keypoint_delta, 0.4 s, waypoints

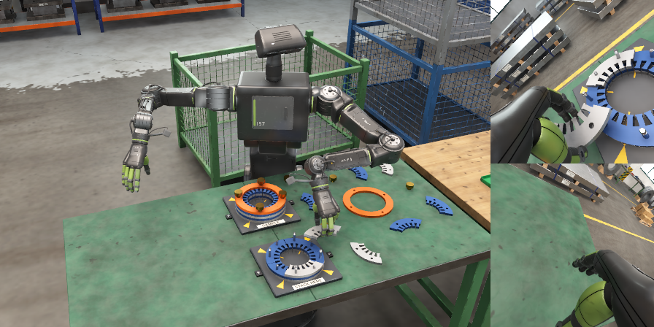R -405 1049 1565, 1 100 0, -25 0 -97, 96, tips 15 -12 123, 21 106 124, 4 106 125, -13 107 122, -28 104 102. L 252 1119 1356, 1 100 -2, -32 3 95, 43, tips 14 -15 124, 23 -73 126, 6 -73 125, -10 -43 56, -22 -42 51. Base. Camera 1217, -1 53 85, 100 1 0

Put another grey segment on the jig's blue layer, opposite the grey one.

R499500500501501501501501501 L387485495506499486496499513t502476495i499512498m500511497r500500500l501500500 B500500500
